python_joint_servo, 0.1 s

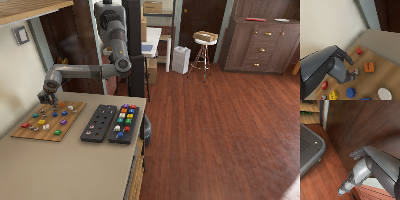R joints -59 14 0 98 45 -22 -40, 28 -368 568, -25 1 -97, 97 0 -25, 96, tips 17 -13 122, 29 106 123, 6 107 125, -18 107 121. L joints -4 51 -2 107 71 -64 -35, 497 365 848, 0 1 -100, -72 69 0, 14, tips 17 -25 124, 25 -68 125, 6 -44 75, -13 -40 67. Torso joints 689. Base. Camera 271 1337 1468, -30 -76 -58, -93 36 1
right.servo_j([-1.026, 0.237, -0.001, 1.702, 0.791, -0.389, -0.695])
right.gripper.move(0.096)
right.move_thumb(0.017, -0.013, 0.122)
right.move_index(0.029, 0.106, 0.123)
right.move_middle(0.006, 0.107, 0.125)
right.move_ring(-0.018, 0.107, 0.121)
left.servo_j([-0.072, 0.894, -0.032, 1.869, 1.238, -1.115, -0.604])
left.gripper.move(0.014)
left.move_thumb(0.017, -0.025, 0.124)
left.move_index(0.025, -0.068, 0.125)
left.move_middle(0.006, -0.044, 0.075)
left.move_ring(-0.013, -0.040, 0.067)
torso.move(0.689)
base.move(0.000, 0.000, 0.000)

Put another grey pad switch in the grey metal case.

left.servo_j([-0.067, 0.880, -0.050, 1.839, 1.230, -1.095, -0.627])
